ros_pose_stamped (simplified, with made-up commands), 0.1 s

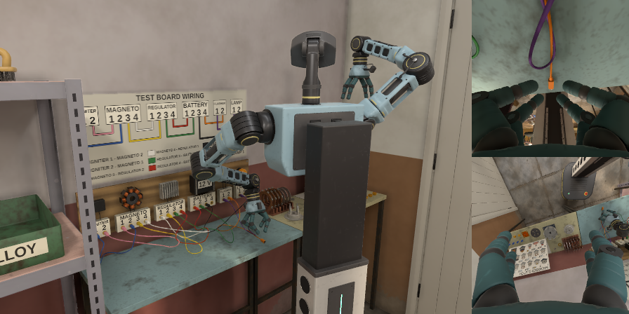R 266 -394 624, 0 0 -100, 0 100 0, 112, tips 19 -66 131, 19 66 131, -19 66 131, -19 -66 131. L 310 66 45, -35 -4 -93, 11 -99 0, 29, tips 19 23 109, 19 -23 109, -19 -18 131, -19 18 131. Base. Camera -946 686 692, 90 -37 -22, -38 -93 -1
right_pose: {position: {x: 0.2661, y: -0.3941, z: 0.6241}, orientation: {x: 0.000, y: -1.000, z: -0.001, w: 0.001}}
right_gripper: {position: 0.1117}
right_thumb: {thumb_x: 0.0186, thumb_y: -0.0658, thumb_z: 0.1312}
right_index: {index_x: 0.0186, index_y: 0.0657, index_z: 0.1312}
right_middle: {middle_x: -0.0186, middle_y: 0.0657, middle_z: 0.1312}
right_ring: {ring_x: -0.0186, ring_y: -0.0657, ring_z: 0.1312}
left_pose: {position: {x: 0.3100, y: 0.0662, z: 0.0453}, orientation: {x: 0.982, y: 0.056, z: -0.181, w: 0.010}}
left_gripper: {position: 0.0293}
left_thumb: {thumb_x: 0.0186, thumb_y: 0.0227, thumb_z: 0.1091}
left_index: {index_x: 0.0186, index_y: -0.0228, index_z: 0.1091}
left_middle: {middle_x: -0.0186, middle_y: -0.0184, middle_z: 0.1309}
left_ring: {ring_x: -0.0186, ring_y: 0.0181, ring_z: 0.1310}
base: {forward: 0.0000, left: 0.0000, turn_left: 0.000}

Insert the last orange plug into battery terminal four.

right_pose: {position: {x: 0.2661, y: -0.3944, z: 0.6240}, orientation: {x: 0.000, y: -1.000, z: 0.000, w: 0.001}}
left_pose: {position: {x: 0.3082, y: 0.0662, z: 0.0231}, orientation: {x: 0.982, y: 0.063, z: -0.177, w: 0.012}}
left_gripper: {position: 0.0299}
left_thumb: {thumb_x: 0.0186, thumb_y: 0.0232, thumb_z: 0.1091}
left_index: {index_x: 0.0186, index_y: -0.0237, index_z: 0.1089}
left_middle: {middle_x: -0.0186, middle_y: -0.0185, middle_z: 0.1309}
left_ring: {ring_x: -0.0186, ring_y: 0.0182, ring_z: 0.1310}
